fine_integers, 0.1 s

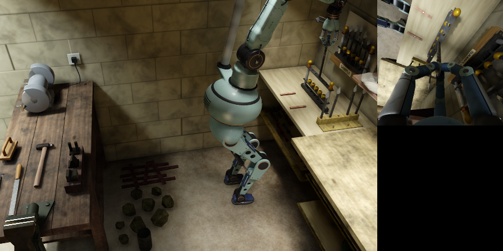R 457 68 1083, 5 0 -100, 100 -1 5, 5, tips 0 -12 147, 7 5 145, -8 5 145. Base. Camera -709 -1612 1963, 16 77 -62, 98 -20 0
45651,6792,108326,21998,21885,574,456,0,-1246,14682,730,499,14505,-814,496,14485,0,0,0

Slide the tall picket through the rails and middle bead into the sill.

46082,6907,105725,22003,21887,560,272,0,859,13400,-4,-1081,13682,-109,-892,13761,8,3,-2
